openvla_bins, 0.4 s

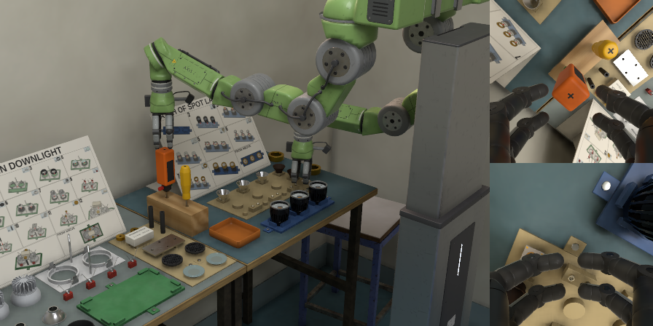R 185 61 2308, 0 92 39, -21 38 -90, 13, tips 18 -15 131, 18 14 131, -18 14 131, -18 -14 131. L -233 -67 2035, 0 92 40, 6 39 -92, 52, tips 18 34 147, 18 -34 147, -18 -34 146, -18 34 147. Base. Camera 995, 0 -92 -39

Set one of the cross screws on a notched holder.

128 139 133 128 128 128 27 128 128 128 128 128 128 128 128 128 128 128 128 128 128 128 128 128 128 106 128 128 128 128 128 128 128 128 128 128 128 128 128 128 128
